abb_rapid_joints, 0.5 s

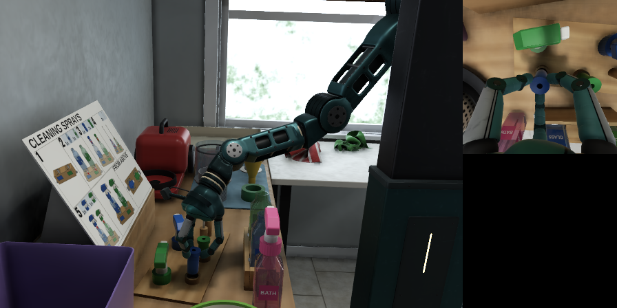R joints -105 32 45 39 -37 119, -109 529 91, -7 19 -98, 76 -62 -17, 29, tips 0 -22 152, 19 11 152, -21 12 152. Torso joints 797. Base. Camera -972 504 602, 95 -6 -30, -5 -100 3
MoveAbsJ [-105.3,31.9,44.7,39.0,-36.9,119.4], vmax, fine, tool0;
g_MoveTo 28.9;
Set_thumb [0.0,-22.2,151.7];
Set_index [18.9,10.9,152.1];
Set_middle [-20.8,12.0,151.7];
Set_torso [797.0];
Set_base [0.0,0.0,0.0];

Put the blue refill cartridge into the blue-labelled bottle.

MoveAbsJ [-106.1,20.3,85.7,25.6,-62.1,139.3], vmax, fine, tool0;
g_MoveTo 14.4;
Set_thumb [0.0,-12.6,147.7];
Set_index [5.9,3.5,145.9];
Set_middle [-8.0,4.7,145.6];
Set_base [-0.2,0.0,0.0];
